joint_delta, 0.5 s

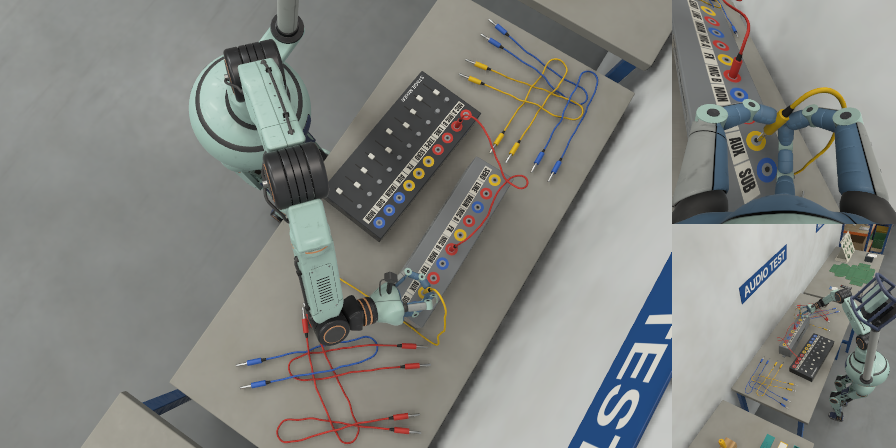R joints 40 48 86 85 83 -54, 573 -193 1014, 64 73 -24, 76 -64 9, 8, tips 0 -17 131, 7 7 129, -7 6 131. Torso joints 277. Base. Camera 433 -377 2143, -11 17 -98, 84 54 0

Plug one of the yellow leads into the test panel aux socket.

R497508502509499478492t500516490i494485489m502486493 B500500500
